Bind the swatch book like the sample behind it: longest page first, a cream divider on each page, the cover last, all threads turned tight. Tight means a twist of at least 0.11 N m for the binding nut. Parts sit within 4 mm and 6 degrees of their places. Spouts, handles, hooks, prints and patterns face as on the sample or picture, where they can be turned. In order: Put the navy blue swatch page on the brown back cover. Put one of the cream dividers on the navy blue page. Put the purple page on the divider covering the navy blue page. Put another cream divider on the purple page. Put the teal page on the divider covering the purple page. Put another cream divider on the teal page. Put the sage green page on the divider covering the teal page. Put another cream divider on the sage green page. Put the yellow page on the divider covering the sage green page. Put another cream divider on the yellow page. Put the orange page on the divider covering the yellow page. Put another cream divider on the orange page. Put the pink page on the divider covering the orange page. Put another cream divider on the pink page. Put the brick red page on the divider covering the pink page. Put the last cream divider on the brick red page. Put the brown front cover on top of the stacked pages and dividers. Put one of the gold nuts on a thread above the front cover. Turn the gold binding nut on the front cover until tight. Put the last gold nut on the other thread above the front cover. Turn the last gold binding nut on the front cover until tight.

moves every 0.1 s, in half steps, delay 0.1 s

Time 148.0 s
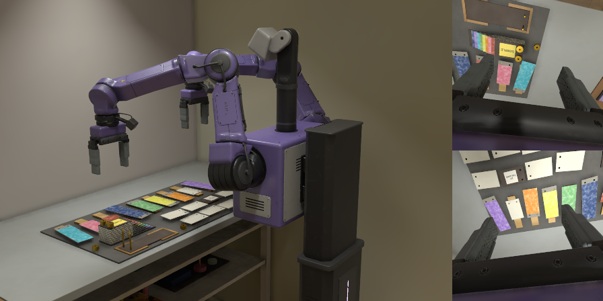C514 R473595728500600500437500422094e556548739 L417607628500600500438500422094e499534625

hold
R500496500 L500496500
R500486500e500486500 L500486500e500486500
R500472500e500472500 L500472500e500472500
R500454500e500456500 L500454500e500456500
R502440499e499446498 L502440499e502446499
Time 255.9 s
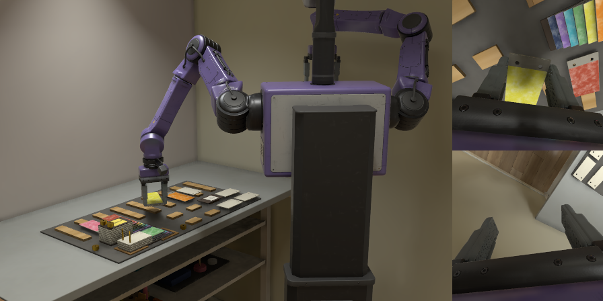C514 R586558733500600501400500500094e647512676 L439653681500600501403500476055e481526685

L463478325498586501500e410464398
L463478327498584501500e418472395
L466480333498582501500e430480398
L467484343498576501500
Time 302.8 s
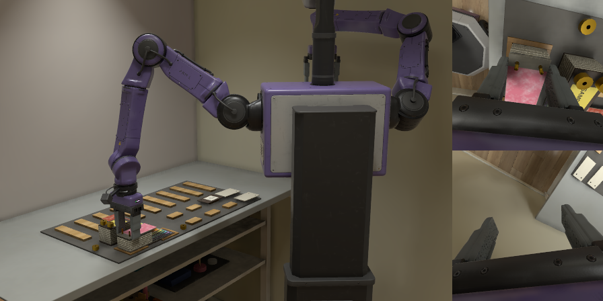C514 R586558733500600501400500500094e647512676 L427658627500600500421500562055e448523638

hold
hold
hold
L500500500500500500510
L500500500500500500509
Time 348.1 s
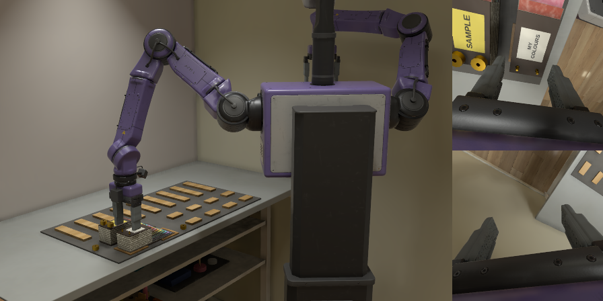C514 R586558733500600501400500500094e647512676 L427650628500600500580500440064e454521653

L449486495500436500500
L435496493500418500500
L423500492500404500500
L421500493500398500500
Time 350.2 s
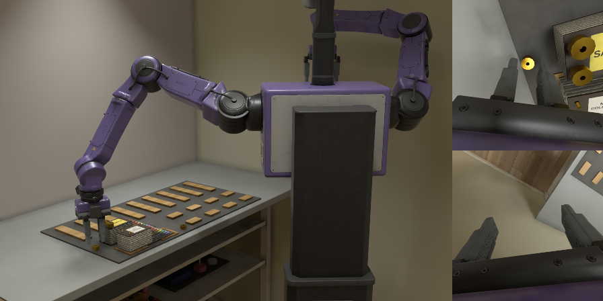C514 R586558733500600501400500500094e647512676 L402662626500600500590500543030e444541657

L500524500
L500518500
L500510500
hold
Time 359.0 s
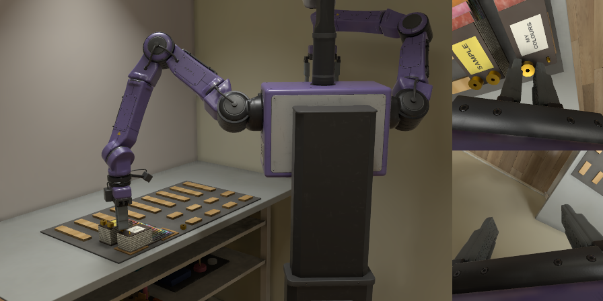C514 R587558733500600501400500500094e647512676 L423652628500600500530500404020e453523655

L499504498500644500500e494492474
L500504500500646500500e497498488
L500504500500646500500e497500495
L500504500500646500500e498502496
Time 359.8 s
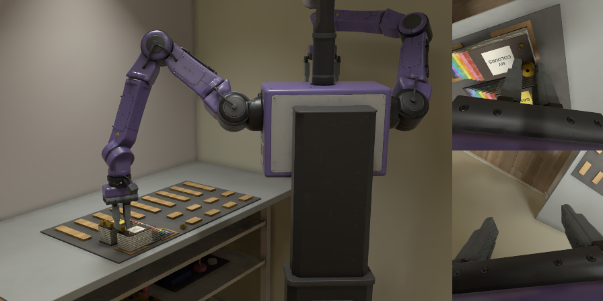C514 R586558733500600501400500500094e647512676 L423652628500600500405500468020e452522650

L500504500500646500500
L500504500500640500500
L500504500500604500500
hold
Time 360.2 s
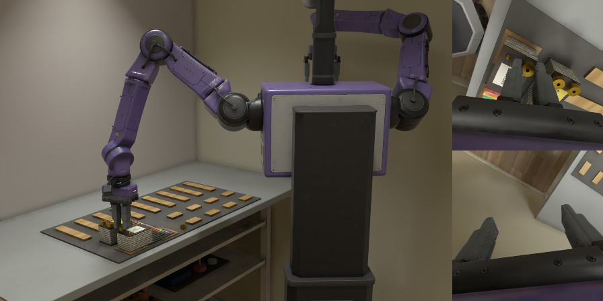C514 R586558733500600501400500500094e647512676 L422652628500600500410500544020e452521647

hold
hold
hold
hold
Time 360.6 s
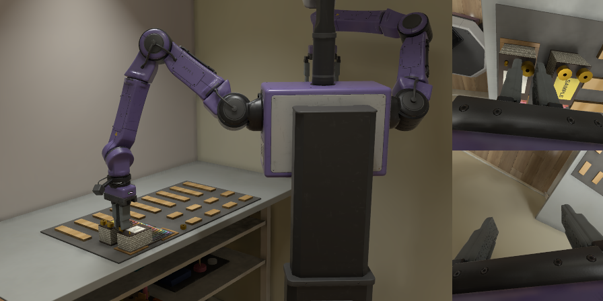C514 R586558733500600501400500500094e647512676 L422652628500600500424500566020e452520645

L500500500
hold
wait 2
L500500500500500500510
L500500500500500500507
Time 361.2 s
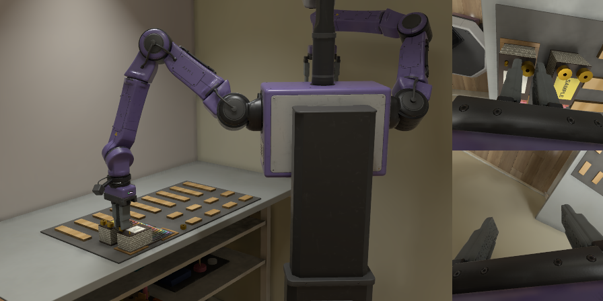C514 R586558733500600501400500500094e647512676 L422652628500600500425500566021e452520644

L500500500500498500500
L500500500500464500500
L500500500500422500500
L500500500500384500500
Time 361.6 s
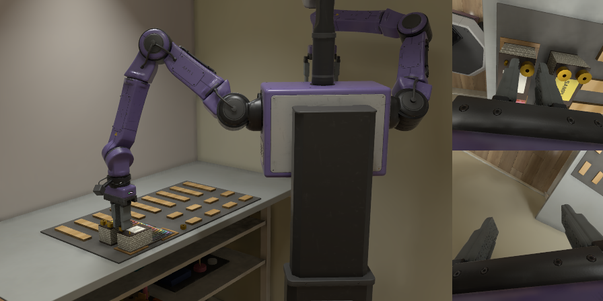C514 R586558733500600501400500500094e647512676 L422652628500600500420500560027e452520645

L500500500500364500500e505514544
L500500500500358500500
L500500500500356500500
L500500500500356500500
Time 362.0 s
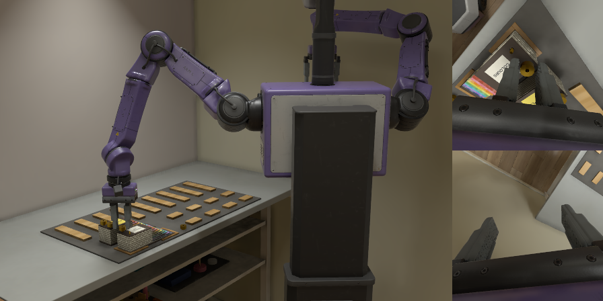C514 R586558733500600501400500500094e647512676 L422652628500600500400500493027e452522651

L500500500500354500500
L502500499500354500500e504516538
L500500500500354500500
L500500500500354500500
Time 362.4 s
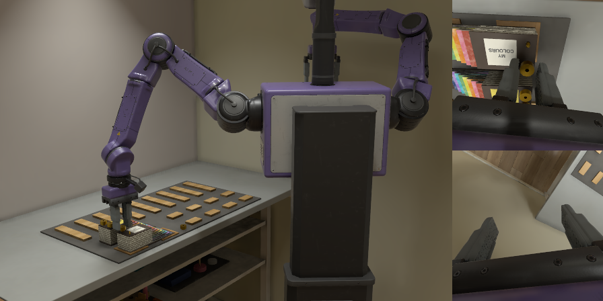C514 R586558733500600501400500500094e647512676 L422652628500600500434500425027e453524656

L500500500500354500500
L500500500500354500500
L502500499500354500500e507512523
L502500499500356500500
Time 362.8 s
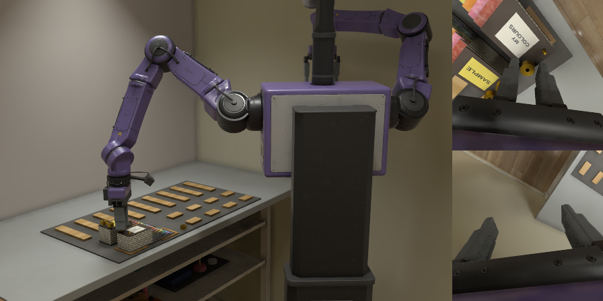C514 R586558733500600501400500500094e647512676 L422652628500600500507500400027e454526661

L500498500500356500500
L500498500501354502500
L500500500501354502500
L500500500500354500500e502510514
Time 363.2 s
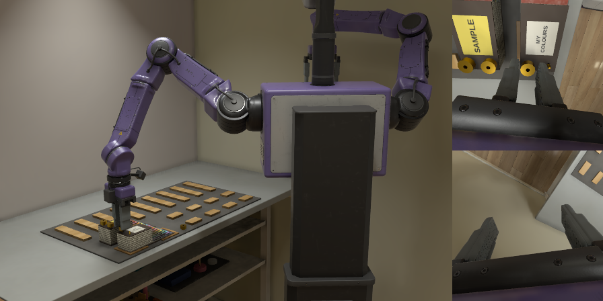C514 R586558733500600501400500500094e647512676 L422652628500600500575500434027e455528664

L500500500500354500500
L500500500500354500500
L500500500500354500500
L500500500500354500500e501510511
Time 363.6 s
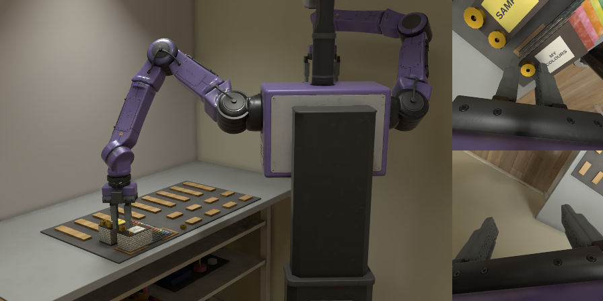C514 R586558733500600501400500500094e647512676 L422652628500600500600500497027e455529666

L500500500500354500500
L500500500500354500500
L500500500500354500500
L500500500500354500500e502506508
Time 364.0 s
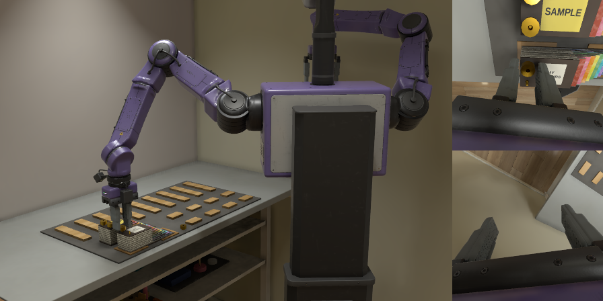C514 R586558733500600501400500500094e647512676 L422652628500600500566500575027e455530667

L502500499500358500500
L502500499500390500500
L502498499500432500500
L500498500
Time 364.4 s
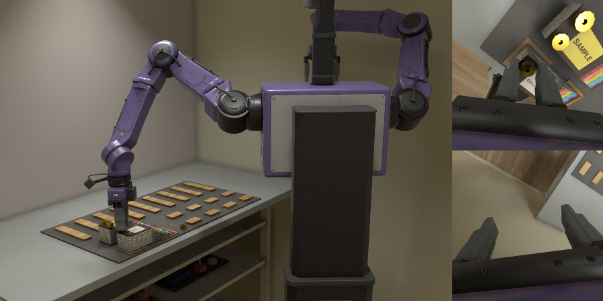C514 R586558733500600501400500500094e647512676 L422652628500600500501500600027e455531668

L500498500500490500483
hold
hold
L500500500
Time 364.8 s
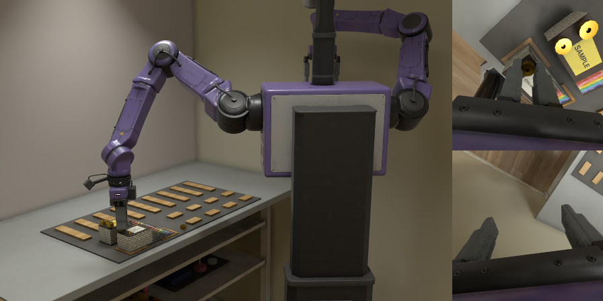C514 R586558733500600501400500500094e647512676 L422652628500600500493500600020e456531668

L500500500500502500500
L500502500500536500500
L500504500500578500500e497504499
L500504500500616500500
L500506500500636500500
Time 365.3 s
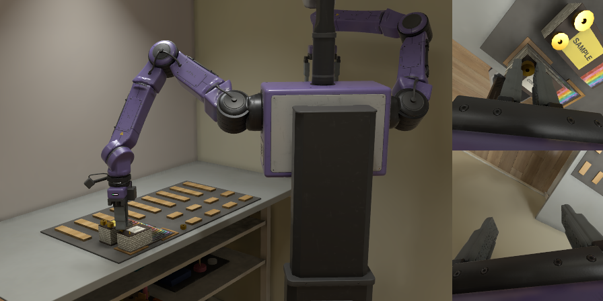C514 R586558733500600501400500500094e647512676 L422652628500600500508500600019e456531668

L500506500500642500500
L500506500500646500500e497498493
L500506500500646500500
L500506500500646500500
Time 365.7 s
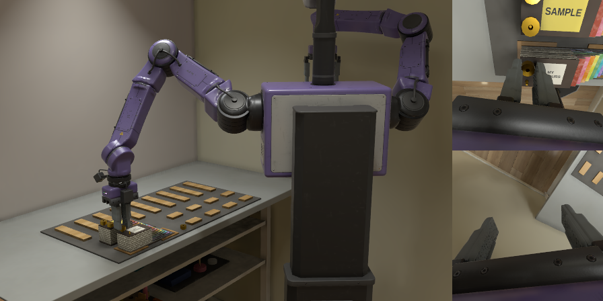C514 R587558733500600501400500500094e647512676 L422652628500600500579500561019e455530667

L500506500500646500500e497498493
L500506500500646500500
L500506500500648500500
L500506500500648500500e495496489
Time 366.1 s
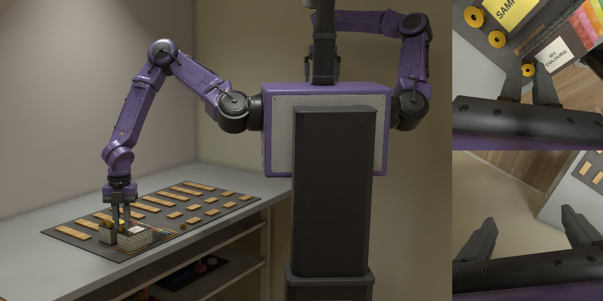C514 R587558733500600501400500500094e647512676 L422652628500600500600500498019e455529666

L500506500500648500500
L500506500500646500500
L500506500500646500500
L500504500500646500500e495494485
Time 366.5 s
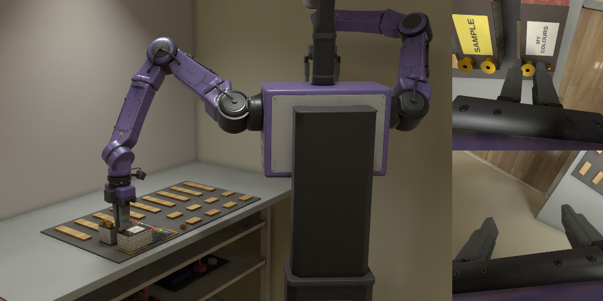C514 R587558733500600501400500500094e647512676 L422652628500600500561500421020e455528664

L500504500500646500500
L500506500499648498500
L500506500499648498500
L500504500499648498500e492492477
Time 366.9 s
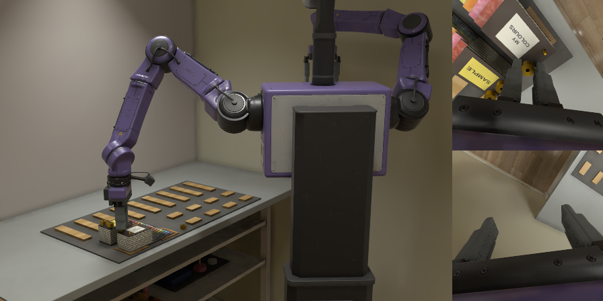C514 R587558733500600501400500500094e647512676 L422652628500600500488500401020e454527662

L500504500500646500500
L500504500500646500500
L500504500500646500500e493490470
L500504500500648500500
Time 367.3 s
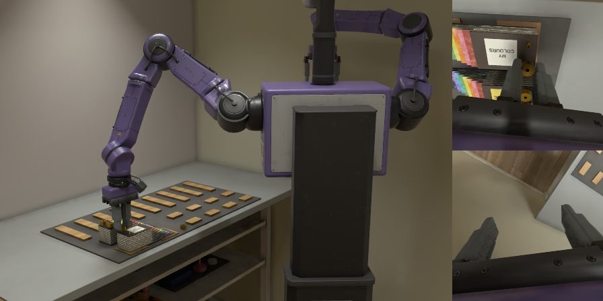C514 R586558733500600501400500500094e647512676 L422652628500600500421500438019e453525658

L500504500500648500500
L500504500500648500500
L500504500500646500500e492488460
L500504500500644500500
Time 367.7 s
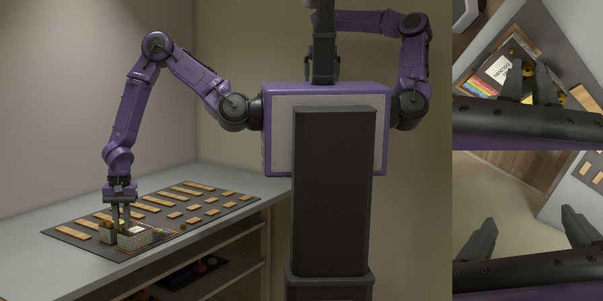C514 R586558733500600501400500500094e647512676 L422652628500600500401500513019e452523653

L500504500500612500500
hold
hold
hold
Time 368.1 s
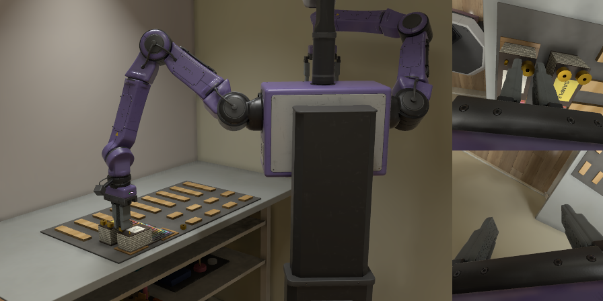C514 R586558733500600501400500500094e647512676 L423652628500600500423500564019e452521647

L500504500500504500500
hold
hold
L500500500
hold
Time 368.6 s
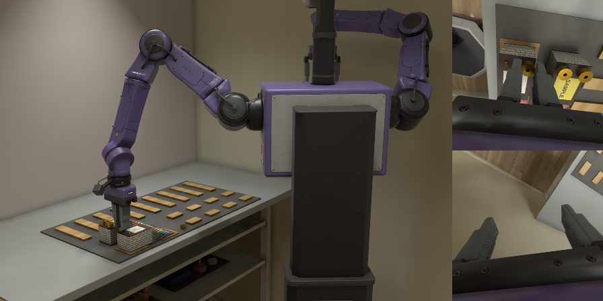C514 R586558733500600501400500500094e647512676 L423652628500600500425500566019e452521647

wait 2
L500500500500500500510
L500500500500500500507
hold
L500500500500472500500
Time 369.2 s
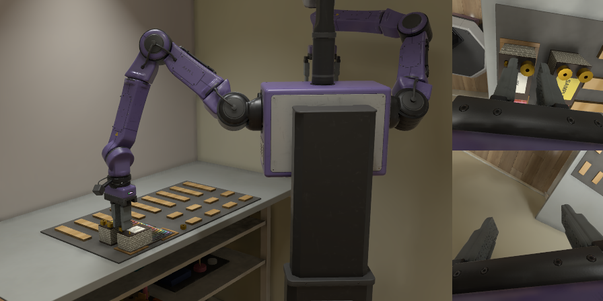C514 R586558733500600501400500500094e647512676 L422652628500600500425500566027e452520647

L500500500500430500500
L500500500500390500500
L500500500500368500500e503514540
L500500500500360500500
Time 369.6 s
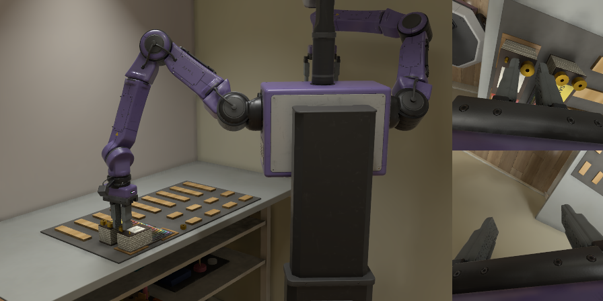C514 R586558733500600501400500500094e647512676 L422652628500600500410500543026e452521649

L500500500500356500500
L500500500500356500500e507516539
L500500500500354500500
L500500500500354500500
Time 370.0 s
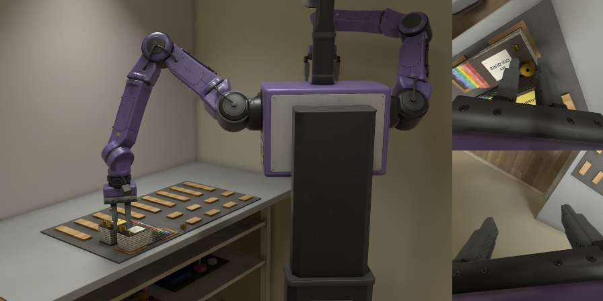C514 R586558733500600501400500500094e647512676 L422652628500600500405500468026e453523655

L502500499500354500500
L502500499500354500500e504514527
L502500499501354502500
L500500500501354502500
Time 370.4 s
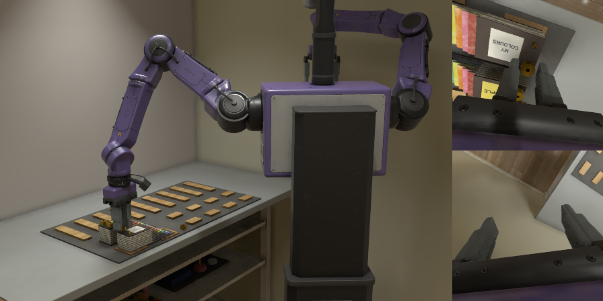C514 R586558733500600501400500500094e647512676 L423652628500600500455500411026e454526660

L500500500500354500500
L500498500500354500500e505512520
L500498500500354500500
L500500500500354500500
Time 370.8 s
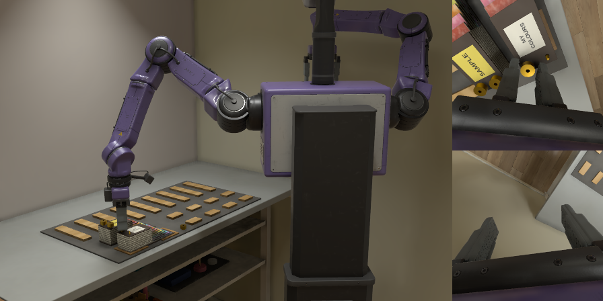C514 R586558733500600501400500500094e647512676 L423652628500600500532500405027e454527663

L500500500500354500500
L500500500500354500500e501510513
L500500500501354502500
L500500500501354502500
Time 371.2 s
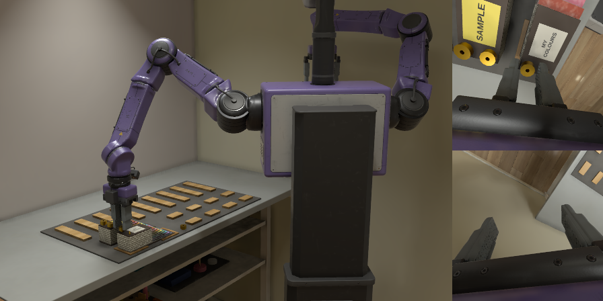C514 R586558733500600501400500500094e647512676 L423652628500600500585500447026e455529665

L500500500500354500500e502506510
L500500500500354500500
L500500500500356500500
L500500500500356500500
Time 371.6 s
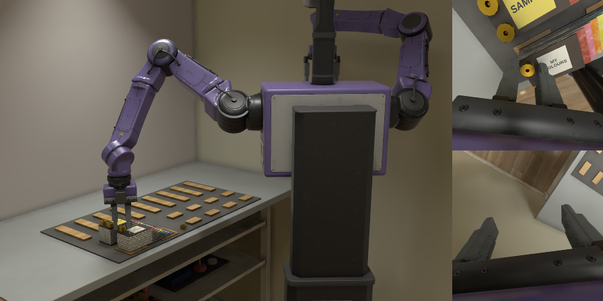C514 R586558733500600501400500500094e647512676 L422652628500600500595500532026e455530667

L500500500500354500500e502506508
L500500500500354500500
L500500500500354500500
L500500500500382500500
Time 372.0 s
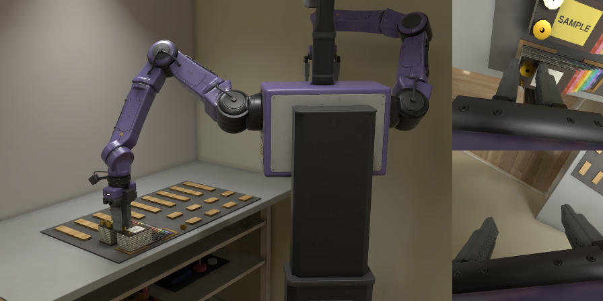C514 R586558733500600501400500500094e647512676 L422652628500600500545500589026e455531668

L502498499500424500500
hold
L502498499500486500483
L500500500
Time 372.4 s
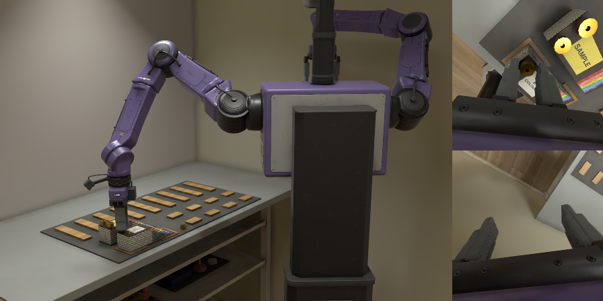C514 R586558733500600501400500500094e647512676 L422652628500600500495500600026e455531668

hold
hold
hold
L500502500500528500500e500506504
L500504500500570500500
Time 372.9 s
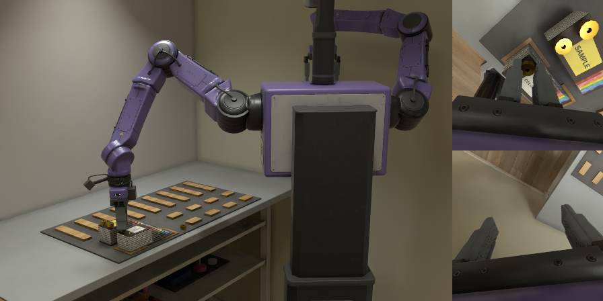C514 R586558733500600501400500500094e647512676 L423652628500600500493500600020e455531668

L500504500500610500500
L500504500500634500500
L500506500500642500500e497498495
L500506500500646500500
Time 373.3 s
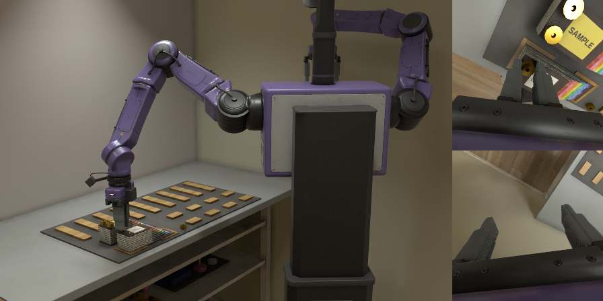C514 R586558733500600501400500500094e647512676 L423652628500600500538500593020e455531668

L500506500500646500500
L500506500500648500500e497498495
L500506500500648500500
L500506500500648500500
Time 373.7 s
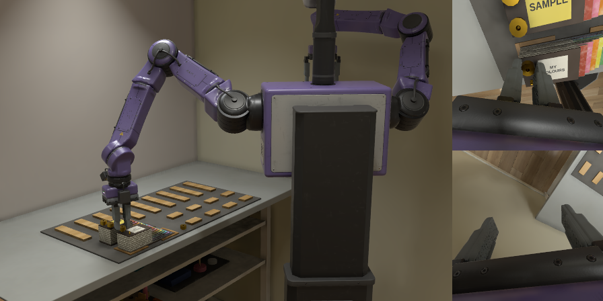C514 R587558733500600501400500500094e647512676 L422652628500600500592500540020e455530667

L500506500500646500500e495500494
L501506502500646500500
L501506502500646500500
L501506502500648500500
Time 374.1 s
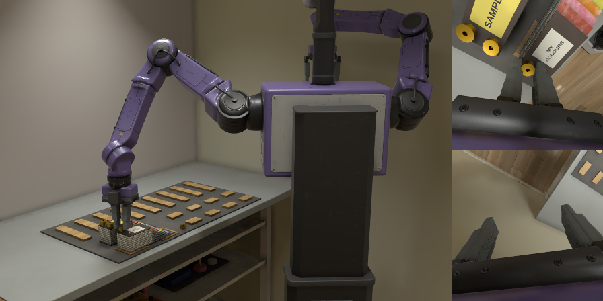C514 R587558733500600501400500500094e647512676 L422652628500600500596500472020e455529666

L501506502500648500500
L500506500499648498500e495494485
L500506500499648498500
L500506500499648498500e494496487
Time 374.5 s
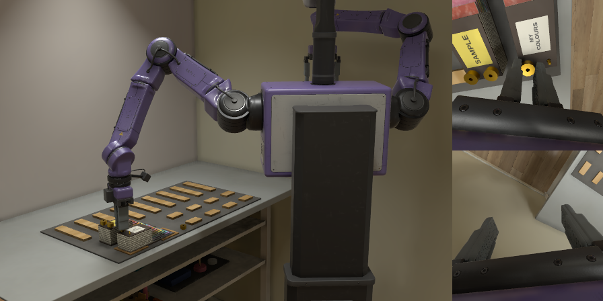C514 R587558733500600501400500500094e647512676 L422652628499600500540500408020e454528664

L500504500500648500500
L502504499500648500500
L502504499500646500500e495492480
L500504500499646498500
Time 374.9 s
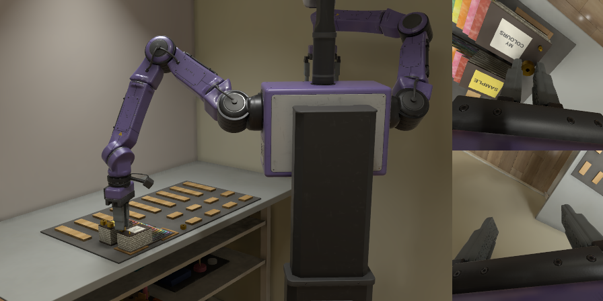C514 R587558733500600501400500500094e647512676 L422652628500600500472500404020e454526661

L500504500499646498500
L500504500498648501500
L500504500500648500500
L500504500500648500500e493488466
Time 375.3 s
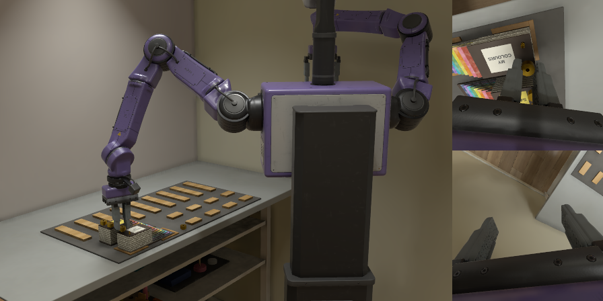C514 R587558733500600501400500500094e647512676 L422652628500600500408500460019e453525658

L500504500500648500500
L500504500500646500500
L500504500500620500500
L500504500500578500500
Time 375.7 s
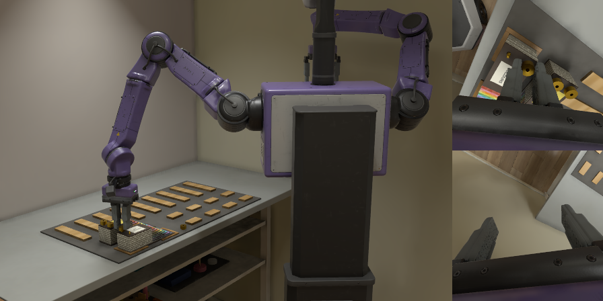C514 R586558733500600501400500500094e647512676 L423652628500600500404500528020e452522652

hold
hold
hold
hold
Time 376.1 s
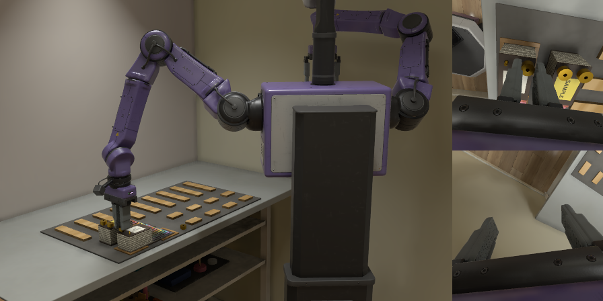C514 R586558733500600501400500500094e647512676 L423652628500600500424500565020e452521649

L500500500
hold
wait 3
L500500500500500500510
L500500500500500500507
